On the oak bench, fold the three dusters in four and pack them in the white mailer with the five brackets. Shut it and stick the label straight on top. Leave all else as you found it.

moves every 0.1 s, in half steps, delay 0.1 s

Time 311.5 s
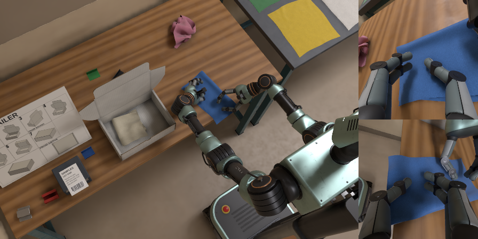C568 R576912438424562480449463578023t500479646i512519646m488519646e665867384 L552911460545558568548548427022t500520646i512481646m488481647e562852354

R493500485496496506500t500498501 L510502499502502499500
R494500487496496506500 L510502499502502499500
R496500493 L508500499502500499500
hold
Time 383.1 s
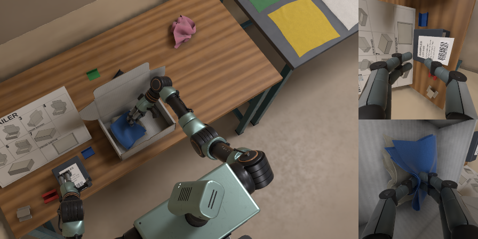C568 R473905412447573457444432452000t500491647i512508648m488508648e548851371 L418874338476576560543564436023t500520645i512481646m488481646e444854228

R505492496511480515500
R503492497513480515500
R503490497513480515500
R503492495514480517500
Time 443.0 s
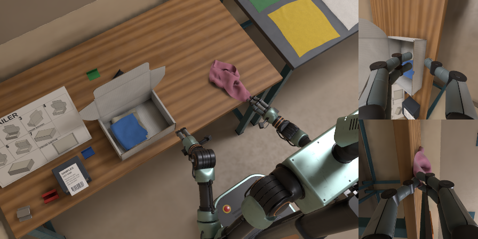C568 R611915445428507569496400506000t500496646i512504648m488504646e692867351 L527874383475576560543564437023t500520645i512481646m488481646e554855274

hold
Ri500481490
hold
R501500502
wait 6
R500500500
hold
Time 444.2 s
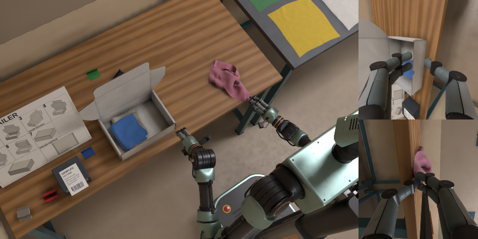C568 R611915445428507569496400506000t500496646i512503647m488503646e691867351 L527874383475576560543564437023t500520645i512481646m488481646e554855274

R501498502
hold
hold
R500500500
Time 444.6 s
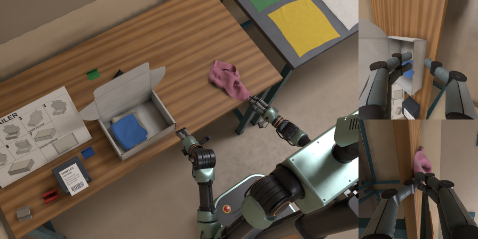C568 R611915446428507569496400506000t500496646i512503647m488503646e691867352 L527874383475576560543564437023t500520645i512481646m488481646e554855274

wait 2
Rt500520489i500483491m500486493
Rt500516491i500485493m500489495
Rt500514493i500487494m500491496
Rt500511495i500489496m500493497
hold
Rt500513494i500488495m500492496
Rt500515493i500487494m500490496
Rt500517491i500485493m500489495
Rt500518490i500484492m500488494
Rt500520489i500482491m500486493 Lt500505500i500495500m500495500
R501494502500498500500 L504498499501500497500t500513500i500487500m500487500
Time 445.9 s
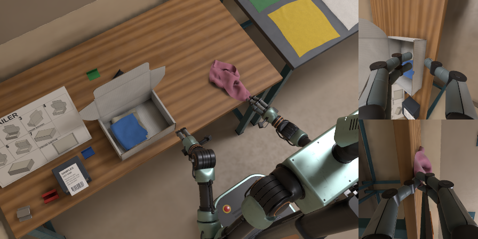C568 R611915446428507569496400506000t500496646i512504648m488504646e691867352 L528874383475576560543564437024t500521645i512480646m488480646e554855274

R501486502499496498500t500520488m500485492 L506500498504500494500t500513500i500487500m500487500
R500470500497492499500i500482490 L510502497507498489500
R501456497496490499500t500515492i500486493m500489495 L515502495509498482500
R499446498496488499500t500511495i500489496m500493497 L520502496512498479500
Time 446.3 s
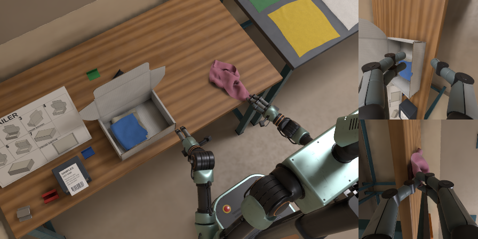C568 R610911446425509566495400507000t500496646i512504648m488504646e693867351 L529874383479575563548564439048t500533645i512468646m488468647e552851271

R497440499495488497500i500489495 L522504495515498476500
R495436497495486497500 L524506496517498474500
R495438497494486500500 L524506496515498474500
R492438496494486500500 L525508498515498476500
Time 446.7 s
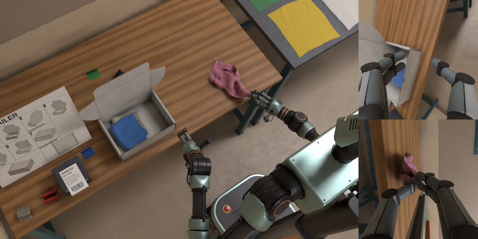C568 R609897445419512557492401511000t500496646i512504648m488504647e698865349 L534875382492570571561559448050t500534645i512467646m488467647e542837262

R491438497494488500500 L527508498515498476500
R489440497494488500500 L528508497515498474500
R488440496496486499500 L529508499515498474500
R488438496496486499500 L529510499517498474500
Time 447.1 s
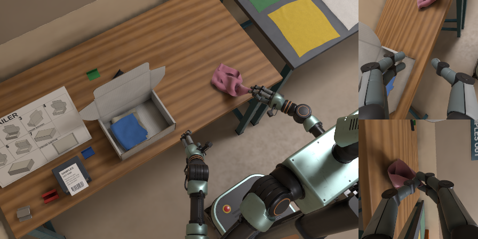C568 R607886444415515550491401514000t500496646i512504648m488504647e699865349 L539877382502564577571553454050t500534645i512467646m488467647e540832258

R488438496494488500500 L529510499515498476500
R488438496494488500500 L532510500515498476500
R489438493494486500500 L534510501515498474500
R491438492496488501500 L534510501515498474500
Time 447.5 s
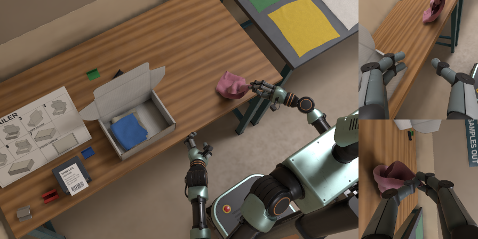C568 R604874443411518542489402517000t500496646i512504648m488504647e700866352 L545879382511554584581544461050t500534645i512467646m488467647e545833256

R491438490496490501500 L536512501515498474500
R490440489496490501500 L537512503515498476500
R490440489496490501500 L539514502515498476500
R492442488496490501500 L541514503515498474500
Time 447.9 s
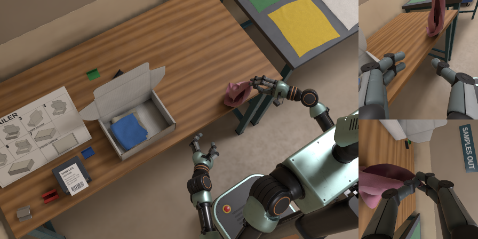C568 R601860441408518533488403519000t500496646i512504648m488504647e698868357 L553882383519540590589531467050t500534645i512467646m488467647e561844255

R491440486496490501500 L542514505515498474500
R491440484496490501500 L542514507515498474500
R491440484496490501500 L544514507515498476500
R490440482496488501500 L546514506515498476500
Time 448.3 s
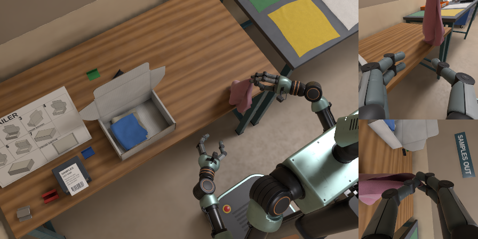C568 R599848438405519526487403521000t500496646i512504648m488504647e694869362 L562885384524526594594517472050t500534645i512467646m488467647e577851258

R492440482496490501500 L546516506515498476500
R492446482496490499500 L542514507513498477500
R492454484497492499500 L538512506512498479500
R494468489498494501500 L527508504508500485500
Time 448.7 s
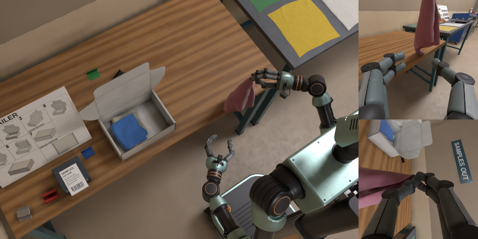C568 R597838434404520520485404523000t500496646i512504648m488504647e689870366 L570888385525513596597505475050t500534645i512467646m488467647e589855262

R498478492 L518506503505500490500
hold
L504500499
hold
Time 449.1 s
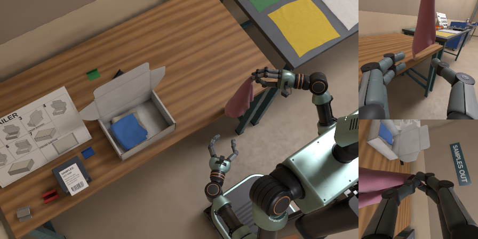C568 R596834433404519518485404523000t500496646i512504648m488504647e685870368 L573889386525509596597500475050t500534645i512467646m488467647e595857265

hold
hold
hold
hold
